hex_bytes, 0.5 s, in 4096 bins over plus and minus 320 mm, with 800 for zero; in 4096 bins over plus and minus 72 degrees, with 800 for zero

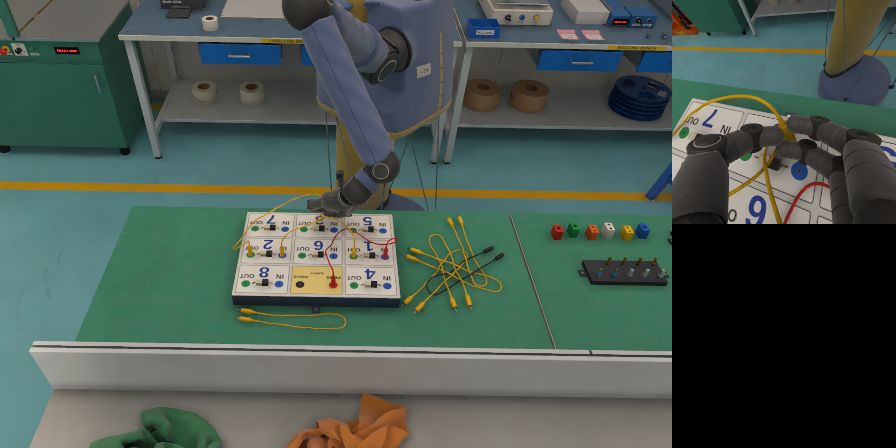R -12 1102 1239, -32 76 57, 95 24 21, 0, tips 0 -12 159, 15 12 161, -15 1 156. Base. Camera 1194, 1 68 73, 100 -2 0

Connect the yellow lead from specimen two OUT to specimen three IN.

7A78167D280B819800FFF8007E881080081080880080C808800800800
